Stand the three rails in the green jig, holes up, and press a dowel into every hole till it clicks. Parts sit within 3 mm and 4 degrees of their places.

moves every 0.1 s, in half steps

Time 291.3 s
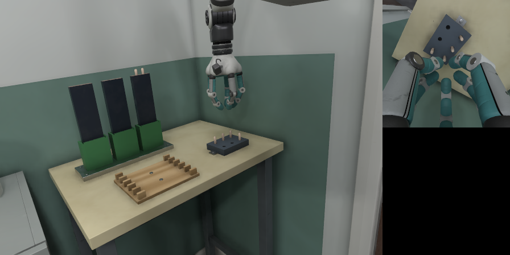C518 R524548450500600500467500594025t500479646i520493647m512516647r488517646l481494647e529409381

R565580493
R540576494
R518560495
R504532497
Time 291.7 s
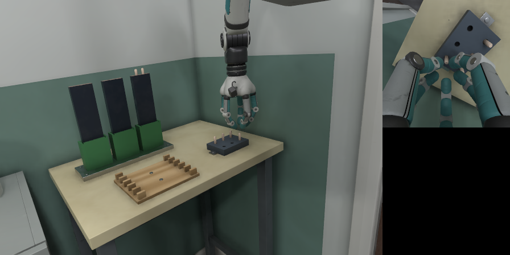C518 R532563449500600500467500594025t500479646i520493647m512516647r488517646l481494647e534420386

R500510496
hold
R501496498
hold
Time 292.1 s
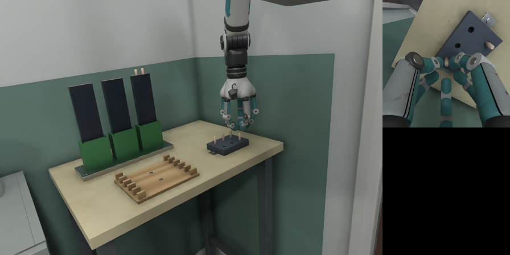C518 R532564449500600500467500594025t500479646i520493647m512516647r488517646l481494647e534422386

hold
R501514498t500503500i496502500m498497500r502498500l504501500
R501528498t500505500i495502500m497496500r503496500l505501500
R501530498t500505500i495502500m497496500l505501500
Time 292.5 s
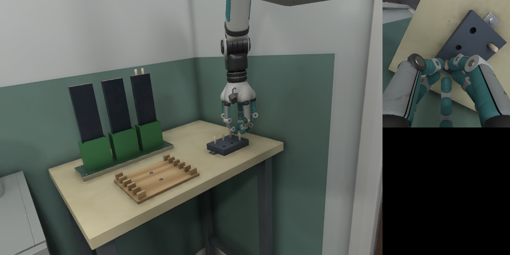C518 R532568449500600500467500594018t500483647i516495647m510514647r490514647l484495647e534424387

R501522498t500505500i494502500m497495500r503496500l505502500
R499510497t500505500i494502500m497495500r503496500l505502500
R500502496t500505500i494502500m497495500r503496500l505502500
Rt500505500i494502499m496495499r503496500l506502499
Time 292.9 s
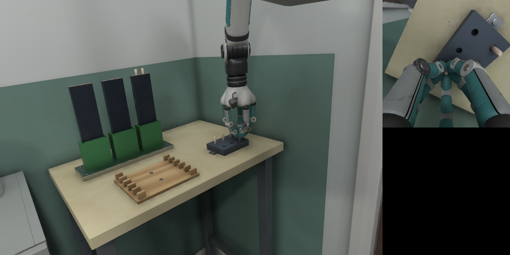C518 R532570449500600500467500594008t500488647i511496648m507509648r492511647l488496648e534427387

Rt500505500i492503501m496494500r503495500l506502499
Rt500506499m495494501r504495499l508502501
Rt500504498i493502496m496495497r503496497l506501497
Rt500509494i484505487m490487488r508489491l514504489
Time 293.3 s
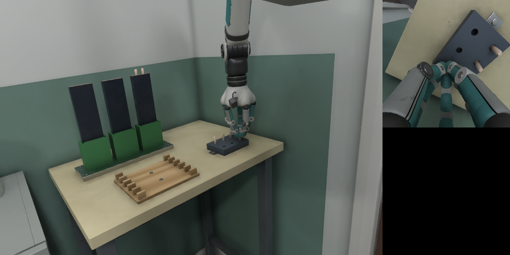C518 R532570449500600500467500594004t500491648i509497650m506508650r494509648l490497649e534427387

Rt500515489i477507480m486480480r513482484l522508481
Rt500516489i475508480m485479480r514481484l524509481
Rm486480482
R501492498i477508482
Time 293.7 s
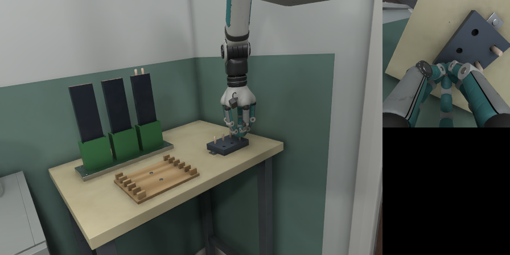C518 R532570449500600500467500594002t500492646i508497647m505507647r495508646l491497647e534427387

R501482498
R501460498
R499434497
R488414497
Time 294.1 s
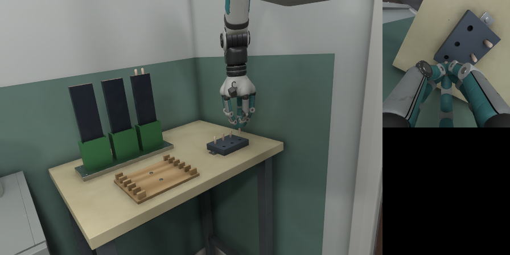C518 R531560450500600500467500594002t500492646i508497647m505507647r495508646l491497647e534420386

R469404496
R447404495
R430412494
R422420492
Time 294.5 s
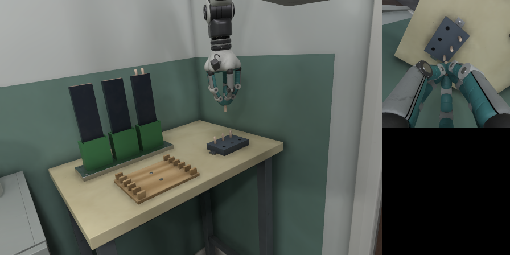C518 R519541449500600500467500594002t500492646i508497647m505507647r495508646l491497647e528406380

R417422492t500515491m486479482r512481485l523509483
R417424494
R415426493
R413428492
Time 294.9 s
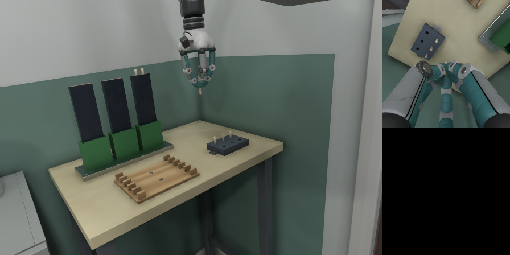C518 R501525448500600500467500594002t500492646i508497647m505507647r494508646l491497647e520397373

R411432492
R407438492
R402444492
R400448493
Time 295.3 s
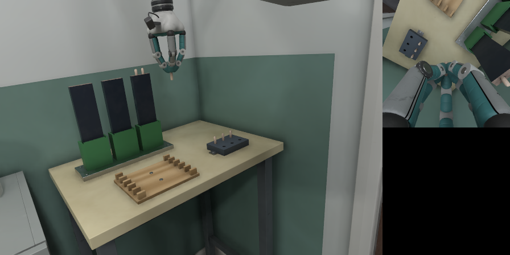C518 R481513446500600500467500594002t500492646i508497647m505507647r494508646l491497647e512393368

R398454492
R396460491
R394466490l523510482
R396470491
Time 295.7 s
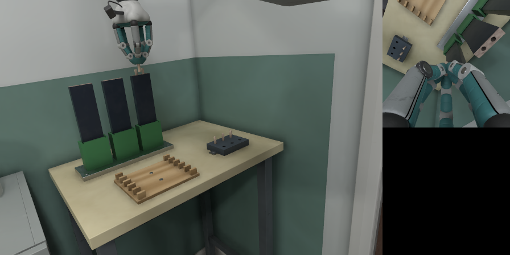C518 R458505445500600500467500594002t500492646i508497647m505507647r494508646l491497647e503395365

R396476491
R415492493
R447518495
R479526497
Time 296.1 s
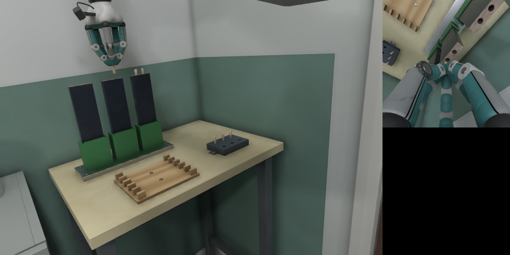C518 R443506444501600500467500594002t500492646i508497647m505507647r494508646l491497647e494402365

R496514498502502501500
hold
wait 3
Rt500514491r511481486l523511482
R503498499
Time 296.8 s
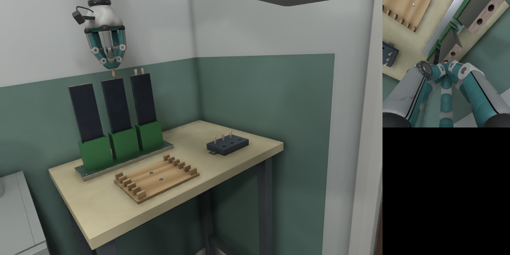C518 R442507444500600500468500595002t500492646i508498647m505507647r494508647l491497647e494403365

hold
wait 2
R504504502
R505510504
R503512504
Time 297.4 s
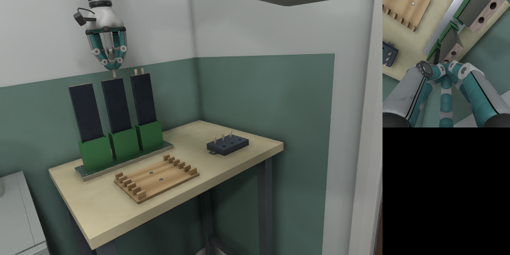C518 R443508445500600500468500595002t500492646i508498647m505507647r494508647l491497647e494404366

R502512501
R501512498
R502512496
R502508496
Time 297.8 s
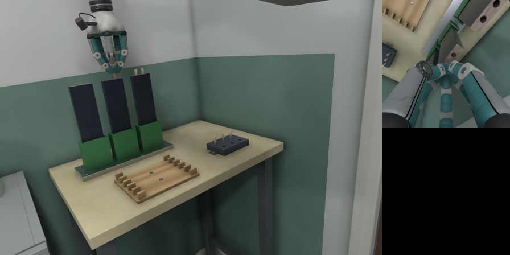C518 R443510445500600501468499595002t500492646i508498647m505507647r494508647l491497647e493405367

hold
hold
R504516497t500523483i465511468m479469467r519472472l534514468
R504528497t500534469i455515445m472461443r526462450l544517445
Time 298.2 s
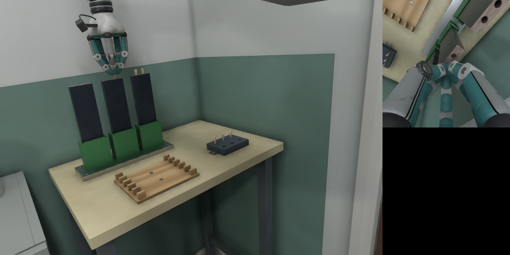C518 R443512445500600501468499595001t500492646i507498647m506507647r495508646l491497647e493406367

R504534495t500535468i454515442m472461440r527461447l545517442
R504536495
R505542494t500534467m471462443r527461445l545513445
R504542495
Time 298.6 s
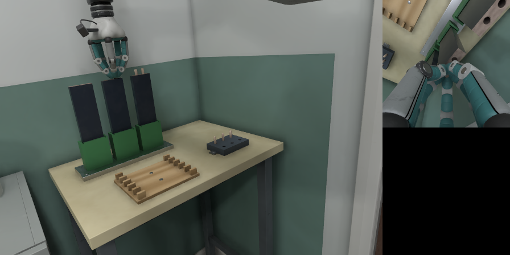C518 R443514445499600502468498595001t500494645i507498646m507506647r496509646l492499646e493407368

hold
R505542494
hold
hold
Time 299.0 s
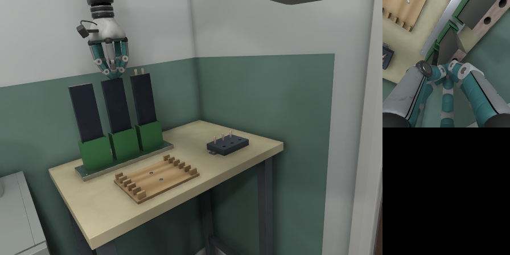C518 R442514445499600502468498595001t500494644i507497646m508505647r497510646l493500645e493407368

hold
R504524495t500527478i461513460m473468460r521466462l538509463
R504512495t500510494i484505489m489487489r508486490l515504490
R504502497t500499500i499500500m499499500r499500500l499500500
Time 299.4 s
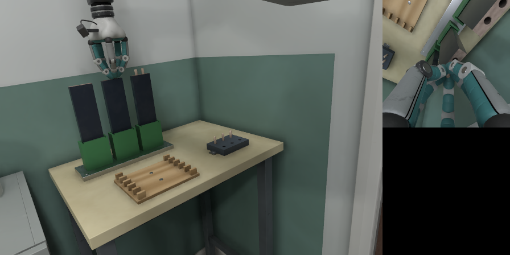C518 R443514445500600501468499595003t500493645i509497647m510506647r498511646l492500645e493407368

R504490497i499500499m499500500
R504466497t500500499i499500499m499500499r499500500l500499500
R510446498t500500499l500500499
R543456498t500498499i500500498m500501498r498501499l498499499
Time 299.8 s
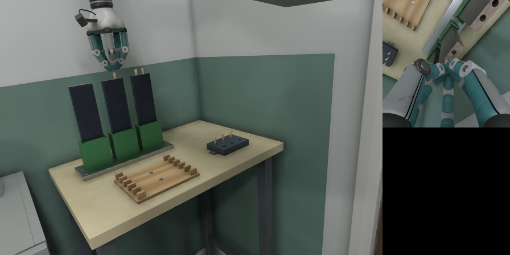C518 R444507445500600501468499595007t500491645i511496648m510508648r496512647l490499645e494404366

R578486499t500492501i506498499m502506499r495504500l493497501
R598512502t500489502i508498499m503508499r493505500l491495501
R600530503t500492502m502506499r494504500
R599544500t500496501i505499500m501504500l495497501
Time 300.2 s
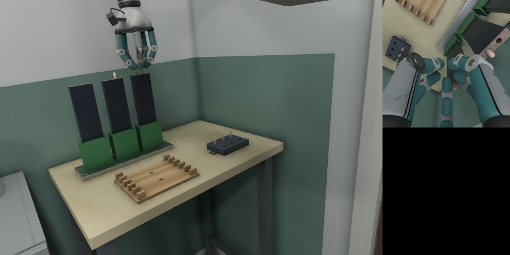C518 R464511445500600501468500595022t500481646i518494647m512515646r490516646l482495646e502397366

R597550501t500498500r498501500
R593552499t500499500
R590558500r499500501
R586564500500498500500
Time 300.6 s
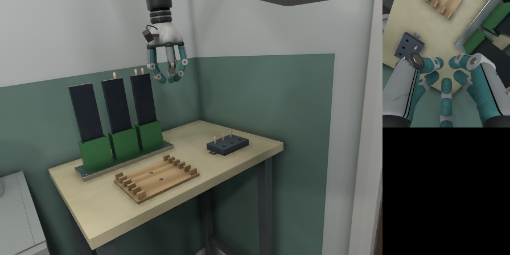C518 R484523446500600500468500595025t500480646i520493647m512516646r488517647l481494647e510397370

R581568501
R578574499500500500500
R575576500
R573578499
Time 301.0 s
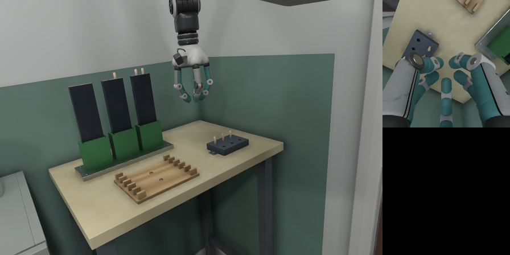C518 R500539447500600500467500595025t500480646i520493647m512516646r488517647l481494647e517403376

R569580499
R558586499
R543590498
R526578497
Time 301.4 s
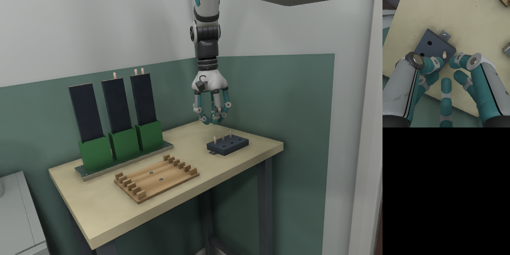C518 R511558447500600500467500594025t500480646i520493647m512516646r488517647l481494647e522415383

R511556496
R504528497
R501508498
hold
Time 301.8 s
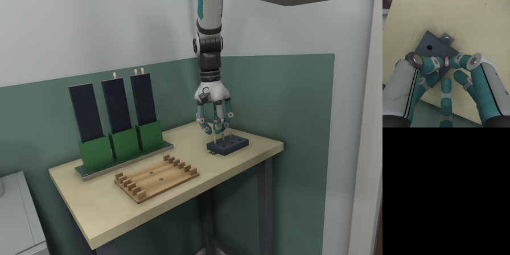C518 R512564447500600500467500594025t500480646i520493647m512516646r488517647l481494647e522421385

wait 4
R499496497
hold
hold
hold
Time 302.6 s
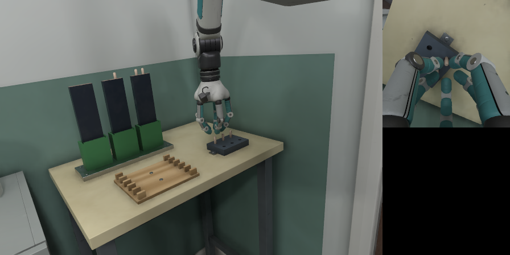C518 R512564447500600500467500595025t500480646i520493647m512516646r488517647l481494647e522421385

R502514496t500503500i496501500m498498500r502496500l503501500
R502530496t500504500i495502500m497496500r503495500l505501500
R501532498t500504500i495502500m497496500r504495499
R500522500t500505500i495502500m497496500r504495499l505501500
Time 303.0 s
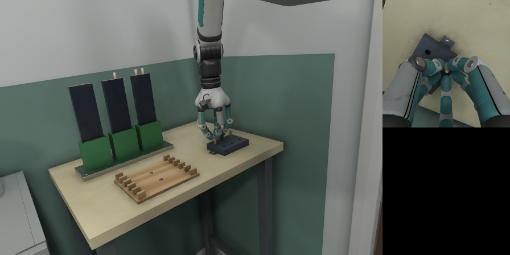C518 R512569447500600500467500595016t500484646i515495647m510513647r491512647l485495647e522425386

R501510498t500504500i494502500m497496500r504495500l505502500
Rt500505500i494502500m497496500r503496500l505502500
Rt500505501i494502500m496496500r503496500l506502500
Rt500505500i493502500m496495499r504494501l506502499
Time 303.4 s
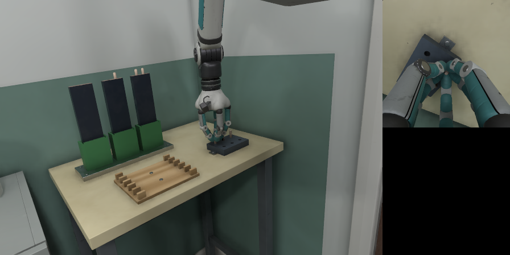C518 R512570447500600500467500594007t500489648i511496648m507510648r493509648l489496648e522426386

Rt500506499i492503500m495494500r505493501l508503501
Rt500503499i495502497m495493501r503496497
Rt500508495i487504490m493491492r509488489l512504491
Rt500514491i479507483m488483483r514481481l521507482
